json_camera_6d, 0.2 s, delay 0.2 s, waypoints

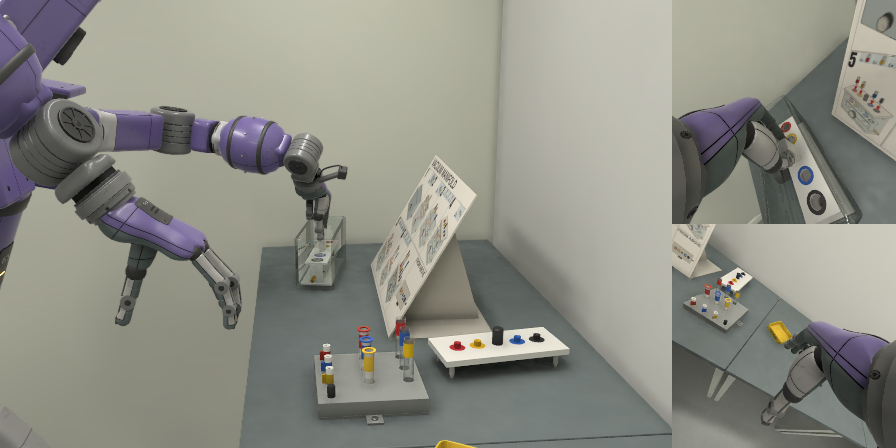R -176 99 792, 2 97 26, 100 -3 5, 96, tips 15 -12 123, 21 106 124, 4 106 125, -13 107 122. L -33 20 1615, 2 97 26, -15 26 -96, 8, tips 15 -31 124, 15 -63 125, 7 -45 63, -11 -43 56. Base. Camera 537, -2 -97 -26
{"right": {"position": [-0.176, 0.099, 0.792], "rotation": [-0.060, -0.257, 0.964, 0.998, -0.031, 0.054], "gripper": 0.096, "thumb": [0.015, -0.012, 0.123], "index": [0.021, 0.106, 0.124], "middle": [0.004, 0.106, 0.125], "ring": [-0.013, 0.107, 0.122]}, "left": {"position": [-0.033, 0.020, 1.615], "rotation": [0.989, 0.021, -0.149, -0.150, 0.256, -0.955], "gripper": 0.008, "thumb": [0.015, -0.031, 0.124], "index": [0.015, -0.063, 0.125], "middle": [0.007, -0.045, 0.063], "ring": [-0.011, -0.043, 0.056]}, "base": [0.000, 0.000, 0.000]}

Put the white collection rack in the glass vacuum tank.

{"right": {"position": [-0.176, 0.099, 0.792], "rotation": [-0.060, -0.257, 0.964, 0.998, -0.031, 0.054], "gripper": 0.096, "thumb": [0.015, -0.012, 0.123], "index": [0.021, 0.106, 0.124], "middle": [0.004, 0.106, 0.125], "ring": [-0.013, 0.107, 0.122]}, "left": {"position": [-0.033, 0.020, 1.615], "rotation": [0.991, 0.017, -0.135, -0.135, 0.256, -0.957], "gripper": 0.012, "thumb": [0.015, -0.028, 0.124], "index": [0.015, -0.067, 0.125], "middle": [0.007, -0.045, 0.063], "ring": [-0.010, -0.042, 0.056]}, "base": [0.000, 0.000, 0.000]}
